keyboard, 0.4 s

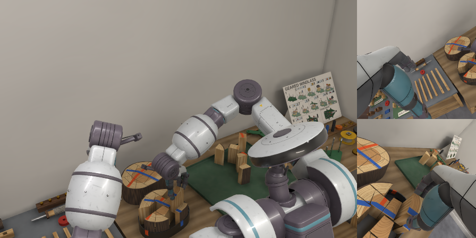R -20 1179 1353, 3 100 0, 45 -2 89, 59, tips 21 17 153, 29 96 154, 6 96 154. L -253 853 1063, 0 100 0, 52 0 -85, 119, tips 21 14 152, 30 -130 154, 6 -130 154. Base. Camera 1368, -1 52 86, 100 1 0

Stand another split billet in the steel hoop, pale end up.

R> a2 f43 s2 x15
